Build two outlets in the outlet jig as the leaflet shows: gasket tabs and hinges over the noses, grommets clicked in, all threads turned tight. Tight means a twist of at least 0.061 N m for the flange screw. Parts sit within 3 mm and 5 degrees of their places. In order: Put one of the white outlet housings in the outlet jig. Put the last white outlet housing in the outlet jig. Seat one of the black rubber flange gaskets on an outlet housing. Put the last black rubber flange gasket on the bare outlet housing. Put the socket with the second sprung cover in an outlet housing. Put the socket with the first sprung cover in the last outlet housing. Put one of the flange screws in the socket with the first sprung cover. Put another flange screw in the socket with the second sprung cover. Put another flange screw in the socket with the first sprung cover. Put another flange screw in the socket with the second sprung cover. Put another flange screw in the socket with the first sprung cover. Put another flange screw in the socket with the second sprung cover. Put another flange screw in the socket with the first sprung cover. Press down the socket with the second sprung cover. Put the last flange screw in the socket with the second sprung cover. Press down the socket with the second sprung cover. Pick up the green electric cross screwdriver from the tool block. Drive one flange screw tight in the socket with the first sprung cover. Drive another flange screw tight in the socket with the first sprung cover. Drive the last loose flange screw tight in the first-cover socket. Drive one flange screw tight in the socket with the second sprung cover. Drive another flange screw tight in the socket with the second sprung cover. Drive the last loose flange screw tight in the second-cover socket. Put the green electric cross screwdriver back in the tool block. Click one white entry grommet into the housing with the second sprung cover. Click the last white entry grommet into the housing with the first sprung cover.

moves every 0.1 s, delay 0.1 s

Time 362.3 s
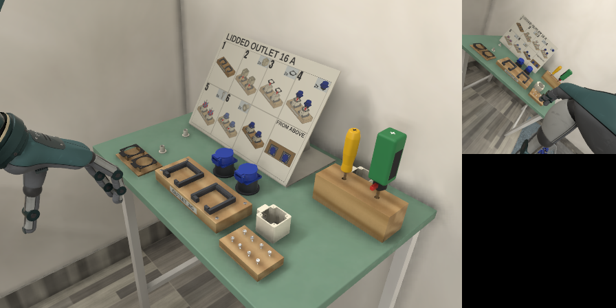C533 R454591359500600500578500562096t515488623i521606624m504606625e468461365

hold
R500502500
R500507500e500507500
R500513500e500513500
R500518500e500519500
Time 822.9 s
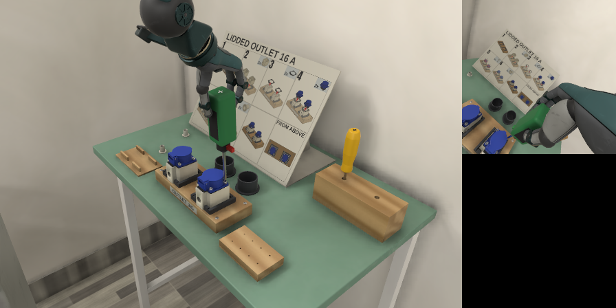C533 R503583425499600509573495569038t515519624i524572626m506571625e458454367

Rt503536488i498484495m499485493
Rt504540486i498481494m499482493
Rt504540486i497479494m499480493
hold
Rt504539485
Rt504540485i498480494
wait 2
R503500503499500501500
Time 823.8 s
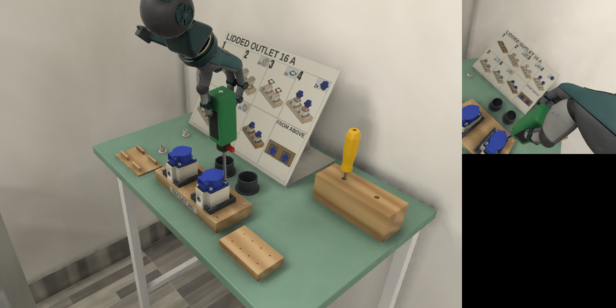C533 R503583425499600509573495569036t515520624i523571625m506570625e458454367

R506499505497500503500
R506500506496501504500
R506500506497501503500
R503503503
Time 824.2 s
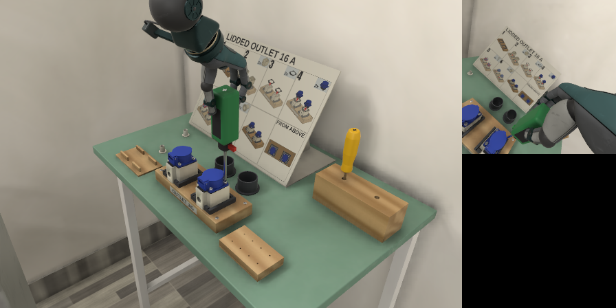C533 R505583427495600506573500568035t515520624i523571625m506570625e459455368

R501506501
R500505500
R500503500
R500502500
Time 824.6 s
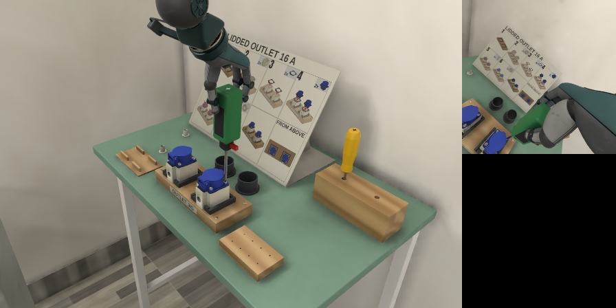C533 R506583428494600505573501568035t511521624i524570625m507572626e459456368

R501500498t515538486m498477490
Rt522538487i498485495m497475490
Rt527538487
R504499496t529539486
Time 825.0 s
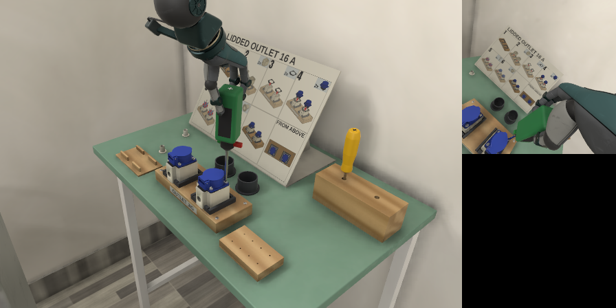C533 R505583429494600504572501569032t497523622i524566625m508573626e459455368

hold
R505500495500502501500t531540485i497486495m497475489
hold
R505500495500502500500
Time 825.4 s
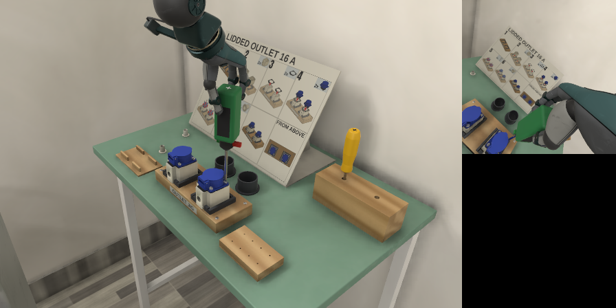C533 R504583429494600504572501570032t499522622i525566625m508573626e459455369

R503500495500500499500
R501500495500500499500
R501500496500500499500t530541484i496485495
R501500496501500498500
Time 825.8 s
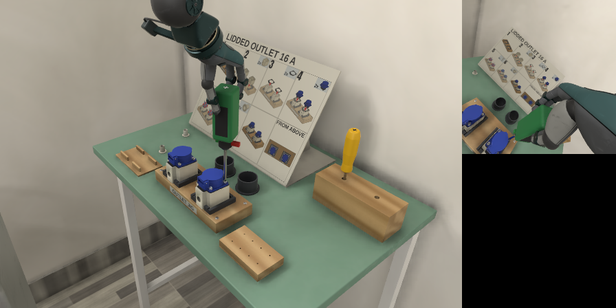C533 R503583429496600504570501571033t501522623i525566625m508573626e458455369

R501501496501499498500
R501501495
R503501495
hold
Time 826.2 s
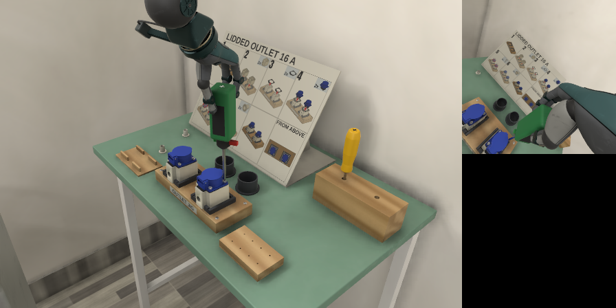C533 R501582429498600504567498574034t503521623i524567625m507573626e457455369

hold
R506501495
hold
R507499494501503500500
R508498494
R508496494501504501500i497483494m497475489
R508494493
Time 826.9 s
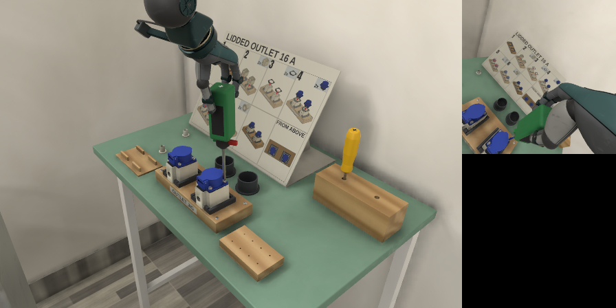C533 R501582429498600503567499574034t504521623i524567625m507573626e457455369

R508494494502504500500
hold
R508495493501503500500m500476490
hold
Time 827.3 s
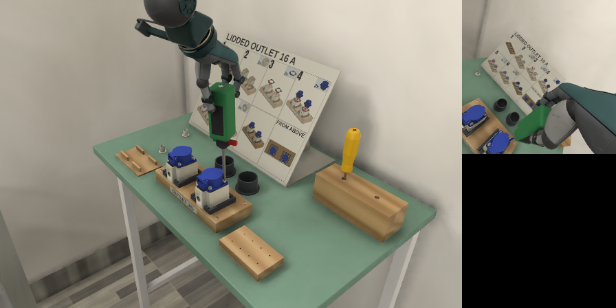C533 R501582430498600504568499574034t504521623i523567625m505573626e457454368

Rt527539485i498484495m499478492
R508497493t525532490i498488496m498482493
R508499493t522525494i498491498m498485495
R507500493t520521496i498493498m498486496
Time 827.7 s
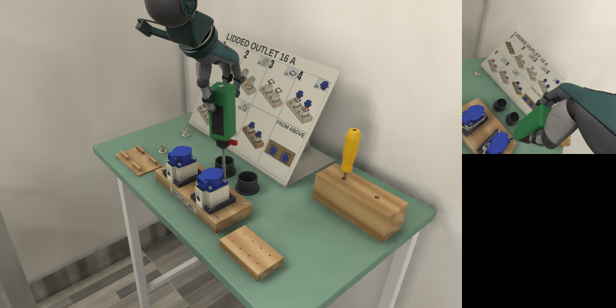C533 R502582430498600504568498573035t505521623i523568625m507573626e457454368

R507501493t519518497i498495498m498488496
Rt518516497i499496498m498489496
Rt517514498i499497499
Rt517513499m498490497
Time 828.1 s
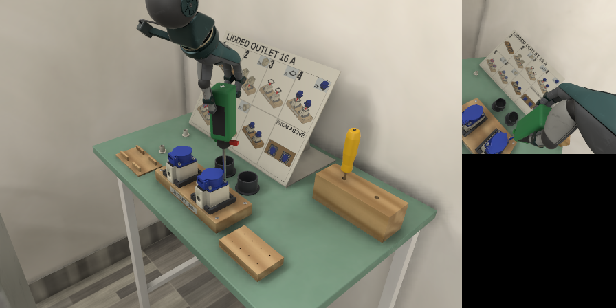C533 R502582429498600504568498573036t505520623i523568625m507574626e458455368

Ri500498500
Rt516512499
Rm498491497
Rt515512499
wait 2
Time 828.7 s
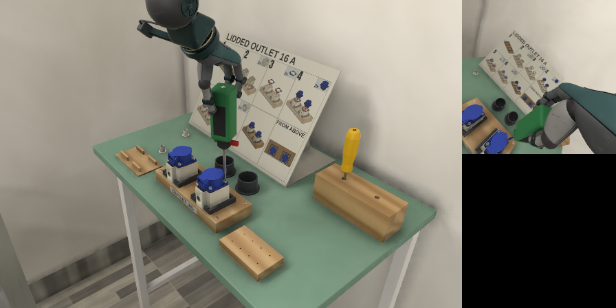C533 R503582429498600505569498573037t506519624i523569625m507574626e458455368

Rt515511499
hold
R506500494500502500500
R507500493
R507500494
hold
